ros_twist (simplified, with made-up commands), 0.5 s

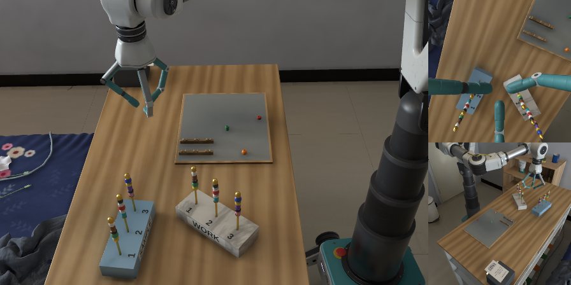R 655 -35 1066, -1 0 -100, -97 26 1, 23, tips 0 -18 168, 16 9 167, -16 9 168. Base. Camera 552 836 1729, -4 -75 -66, -100 9 -4

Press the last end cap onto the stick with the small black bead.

finished: true
